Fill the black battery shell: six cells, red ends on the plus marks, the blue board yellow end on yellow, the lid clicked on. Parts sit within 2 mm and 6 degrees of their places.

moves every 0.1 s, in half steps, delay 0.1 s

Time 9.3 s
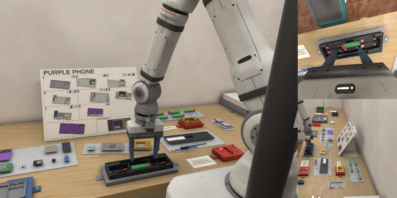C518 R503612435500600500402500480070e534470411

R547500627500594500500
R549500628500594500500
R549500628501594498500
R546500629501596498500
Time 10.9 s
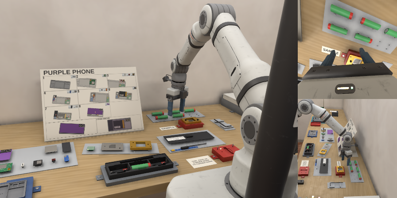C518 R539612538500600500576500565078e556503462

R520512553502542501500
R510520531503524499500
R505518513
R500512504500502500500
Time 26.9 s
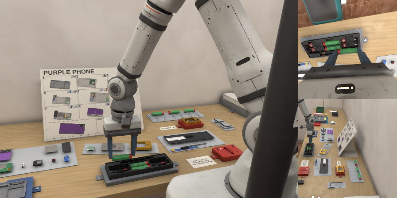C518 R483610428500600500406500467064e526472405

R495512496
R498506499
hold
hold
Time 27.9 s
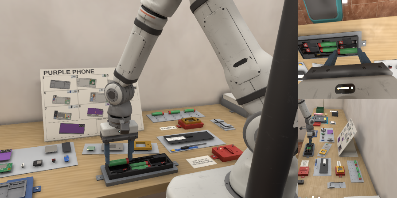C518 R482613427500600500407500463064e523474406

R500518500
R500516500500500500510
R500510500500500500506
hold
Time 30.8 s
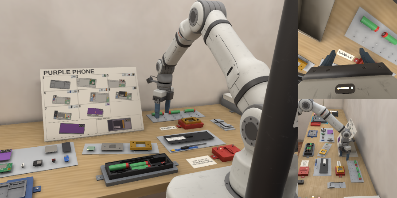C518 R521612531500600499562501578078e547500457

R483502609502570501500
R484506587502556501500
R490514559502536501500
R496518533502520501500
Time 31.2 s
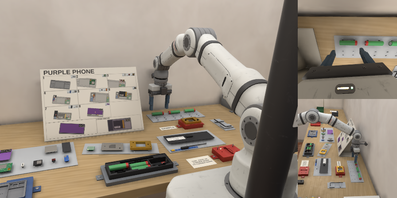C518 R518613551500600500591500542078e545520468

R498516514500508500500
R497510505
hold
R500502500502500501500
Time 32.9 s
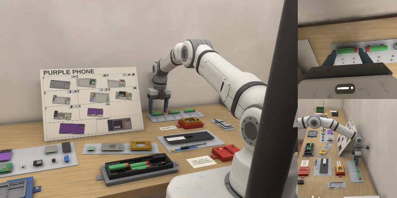C518 R518619554500600500593500536067e545530471

hold
R500498500
R501486498500500500491
R501470494
R504450471
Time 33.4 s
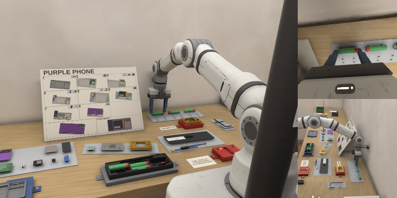C518 R518618554500600500593500536064e545530471

R509444442
R515456406
R519476377
R519492363
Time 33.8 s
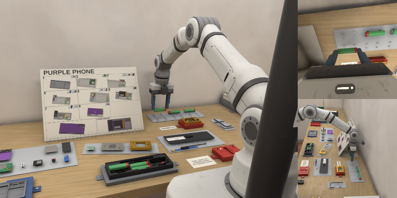C518 R520609541500600501593500536064e546511464

R516496360
R509498361
R505498361
R496500361
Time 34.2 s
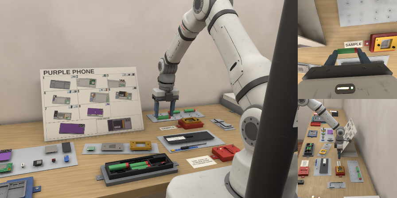C518 R523608513500600501593500536064e548490449

R489500361
R478500362
R470498365498498499500
R459500369
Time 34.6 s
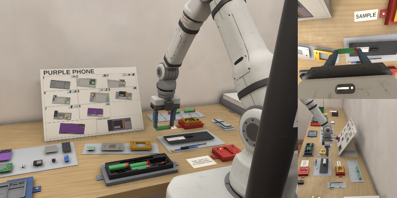C518 R520609485500600501593500536064e547478435

R451500372
R441500376
R433498379
R427498382
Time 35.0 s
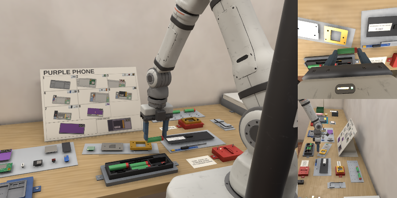C518 R510609459500600501593499537064e542472422

R423500385
R419500390
R420500397
R428502412
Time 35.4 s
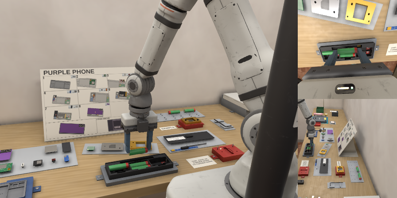C518 R495609436500600501593499537064e534470410

R441504431
R458510457
R474516475
R488518488
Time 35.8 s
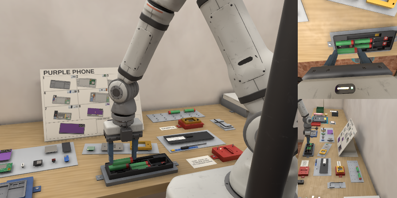C518 R484611423500600500593500537064e526472402

R495512496
R498506499
hold
hold
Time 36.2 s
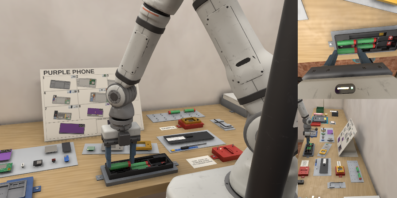C518 R484612422500600500593500537064e524473403

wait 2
R502502501
R502506501
R500512500
R500518500
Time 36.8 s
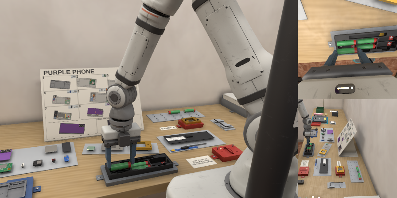C518 R484613422500600500593500537064e524473403

R500518500
R500516500500500500510
R500510500500500500506
hold
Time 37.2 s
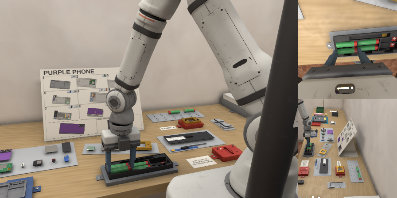C518 R484617422500600500593500537067e521475404

hold
hold
hold
R499494502
R498488504
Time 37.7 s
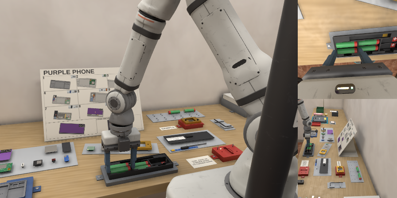C518 R484617422500600500593500537070e521475405

R498488510
R495496515
R496500514
hold
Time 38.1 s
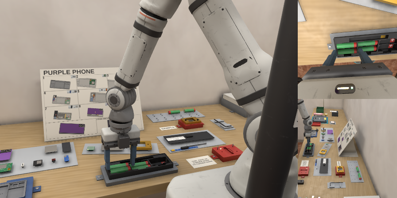C518 R483615424500600500593500537070e522475405

hold
R501500498499500502470
hold
hold
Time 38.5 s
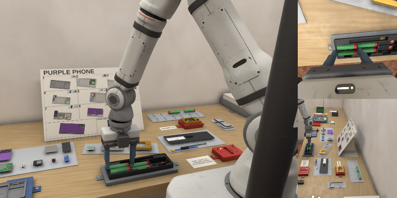C518 R483615425500600500593500537068e522475405

hold
hold
hold
hold
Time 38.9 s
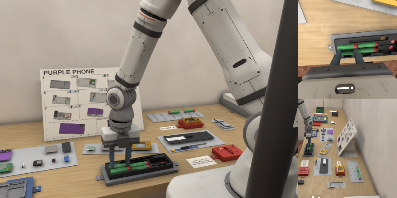C518 R483615424499600500593501537040e522475405

R500506500
R500512500
R500514500
R500514500
R500518500
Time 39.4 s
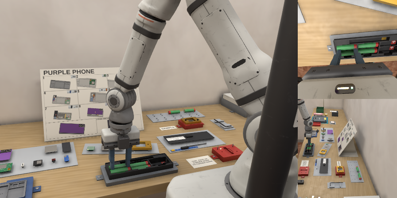C518 R483617424499600500593501537040e521476406

R499520502
R499522502
R499522502
hold
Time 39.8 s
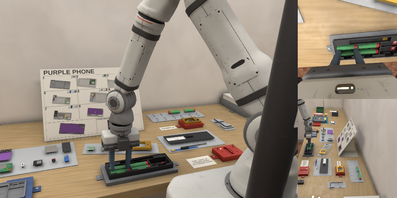C518 R483618424499600500593501537040e520476406

hold
R500508500
R499494502
R501480503
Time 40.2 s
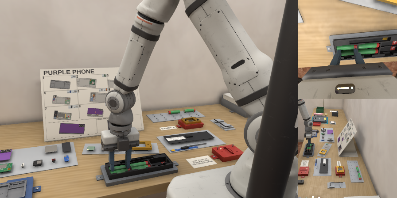C518 R483618424500600500593500537040e520477406

R503468508
R515468535500500500500
R527476570500500500538
R543488603
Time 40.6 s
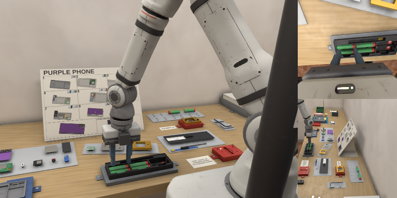C518 R484613427500600500593501537040e524474406

R552496621
R554500631
R555500633
R556500632
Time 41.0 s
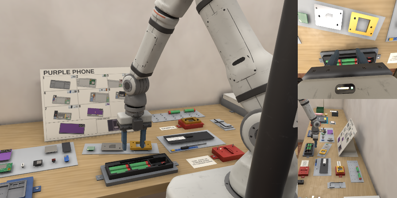C518 R493612450499600499593501537059e531475418

R556500632
R556500632
R555502633
R553502633
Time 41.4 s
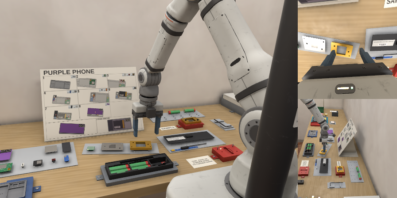C518 R505611477499600499593501537078e537479431

R553502633
R553500633
R556500632503500499500
R556500632
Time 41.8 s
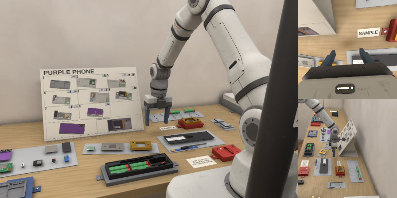C518 R515612504499600499593501537078e544488445

R556502632
R553502633
R554500631
R551500627
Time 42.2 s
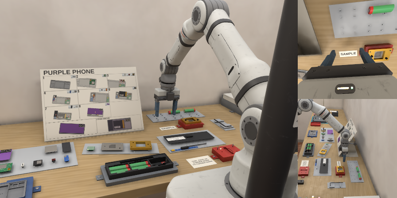C518 R528612534500600499593501537078e551505462

R550502620
R541504603
R533506581
R522512552
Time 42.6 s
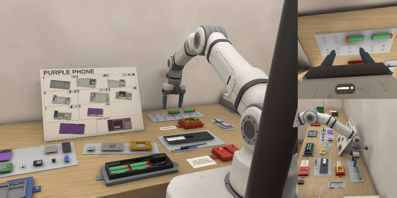C518 R537612555500600499593501537078e555521471

R513520530
R503518512
R500512504
hold
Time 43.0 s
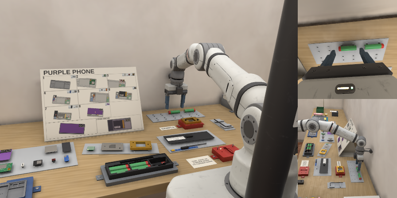C518 R540615563500600500593500537078e557533475

R500502500
hold
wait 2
R501508498
R500516500
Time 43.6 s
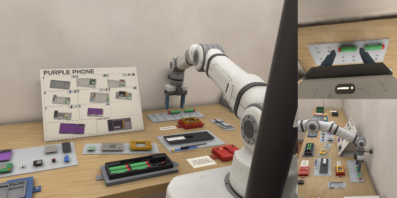C518 R540616563500600500593500537078e556534475

R500518500
R500514500500502500500
hold
R501504498500500500480
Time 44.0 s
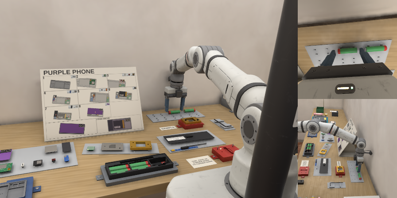C518 R540619563500600500593500536078e556535475

hold
hold
hold
R500496500
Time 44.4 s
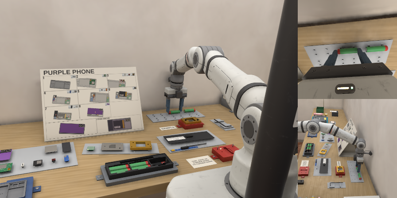C518 R540620563500600500593500536064e556536475

R500484500
R498468495500496500491
R494452471500480500500
R488444444500458500500
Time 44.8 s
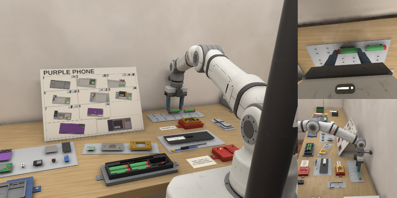C518 R540617563500600500593500537064e556533475

R480456409501434498500
R476476385501416498500
R472492370500406500500
R474498367498404499500
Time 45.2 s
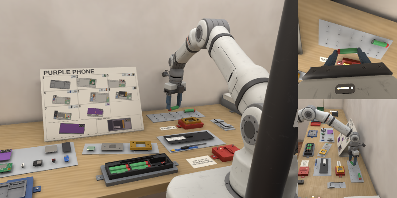C518 R536609547500600501570499572064e555509465

R474500367498404499500
R473500368498404499500
R473498368498404499500
R473500368498404499500
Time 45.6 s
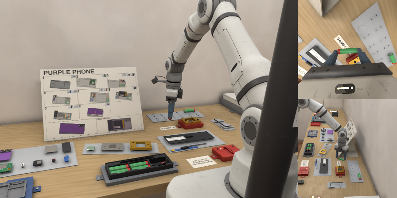C518 R530609517500600501501499600064e551488448

R473500368498404499500
R473500368498406499500
R472498370500404500500
R472498370499404502500
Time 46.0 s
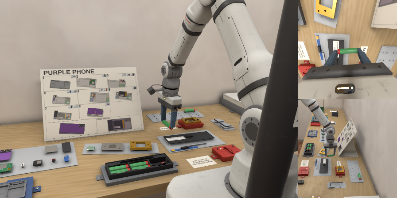C518 R525609493500600501445500583064e549480438

R474498371497404501500
R474498371498406499500
R474500371500406500500
R472500375500408500500
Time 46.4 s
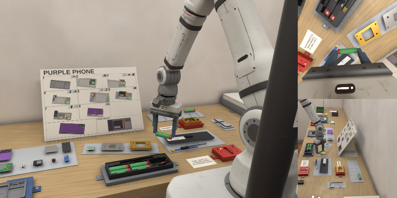C518 R519609464500600501403500523064e545470421

R477500392498420499500
R480502414498436499500
R489510442497456501500
R494518466499474502500
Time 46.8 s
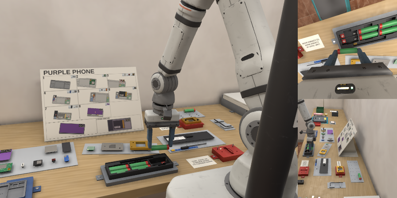C518 R515609444500600501403500474064e543468413

R497518488
R497512497
hold
R500502500500500500500
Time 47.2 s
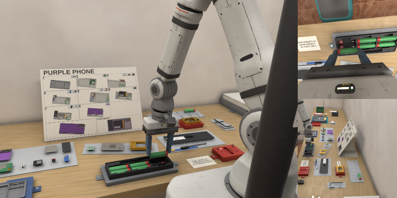C518 R514612440500600500407500463064e541469413

hold
hold
hold
R500502500501500498500
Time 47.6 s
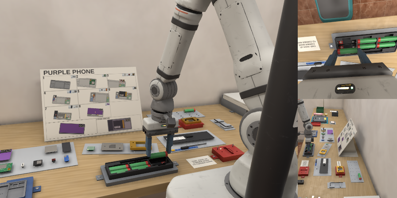C518 R514613440500600500407500463064e540469414

R498506499499498497500
R498512499
R500518500
R503520499
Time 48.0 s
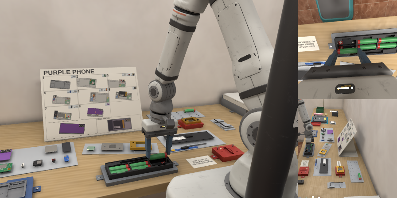C518 R514614440501600500407501462064e539470415

R501518498500500500510
R500510500500500500506
hold
hold
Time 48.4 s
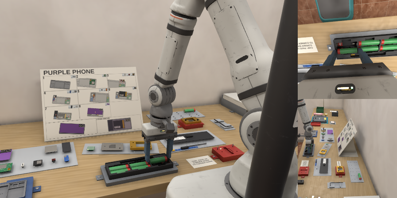C518 R514617440501600500407501462070e537472417

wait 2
R502486501500502500500
R505472509502506501500
R514470537502526501500
R525478569504548502508
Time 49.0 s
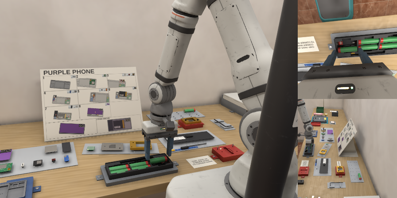C518 R515615441501600500407501464070e539470416

R537488601504568502500
R544496615505578503500
R546500620505584504500
R546500620505586504500
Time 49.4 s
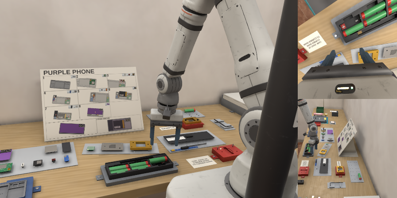C518 R521612458499600502400499506078e545471422

R548500621505584504500
R547500623506584507500
R545500622506584507500
R545500622505584509500
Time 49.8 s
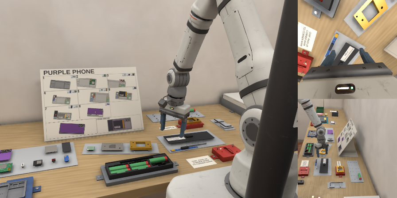C518 R530612483498600506421495561078e551475433

R545500622505584509500
R546500620502584510500
R546500620502584510500
R546500620504584511500
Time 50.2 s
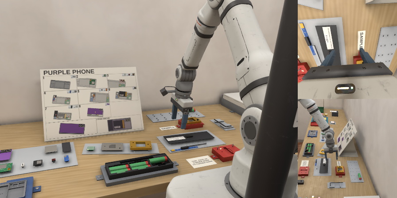C518 R540612511496599510477489597078e558485447

R546500620503582512500
R546500620503582512500
R545500622502584514500
R543500621502584514500
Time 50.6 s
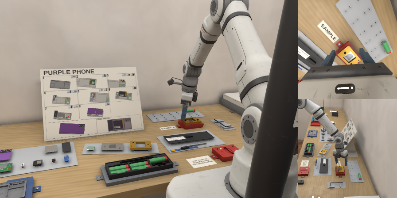C518 R549612533495599513528489595078e563493455

R546500620501582516500
R545500618500580515500
R539502602500570515500
R530504582501558512500
